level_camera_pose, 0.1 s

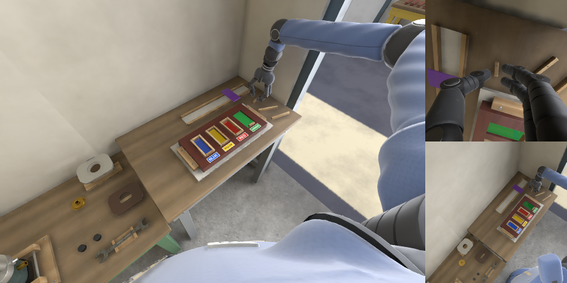R 254 689 846, -9 99 8, 77 12 -63, 20, tips 0 -22 176, 15 20 178, -15 21 178. Base. Head -13 53. Camera 742, 0 80 60, 100 0 0
R563672461491599508577512437020t500500500i500500500m500500500 B500500500 E500500

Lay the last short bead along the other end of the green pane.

R563677462491599508577512437021m500499500 E500499
